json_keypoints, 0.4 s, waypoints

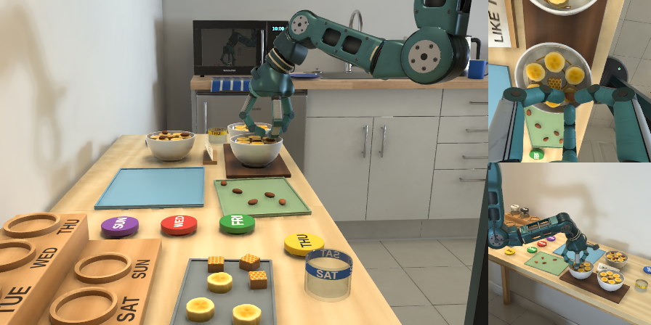R 375 -151 898, 3 -1 -100, -99 15 -3, 18, tips 0 -17 137, 15 9 137, -15 8 136. Base. Camera 248 832 1109, 18 -95 -26, -98 -18 0
{"arm": {"points": [371.7, -149.5, 1017.6, 394.0, -153.7, 898.3, 356.7, -148.1, 897.1], "thumb": [0.0, -17.2, 136.6], "index": [15.0, 8.7, 136.6], "middle": [-14.7, 8.5, 136.2]}, "base": [0.0, 0.0, 0.000]}

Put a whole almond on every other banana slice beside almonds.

{"arm": {"points": [362.1, -82.1, 1027.4, 387.0, -79.6, 907.9, 342.8, -86.0, 907.0], "thumb": [0.0, -20.4, 136.2], "index": [17.4, 10.1, 136.6], "middle": [-17.1, 9.9, 136.2]}}
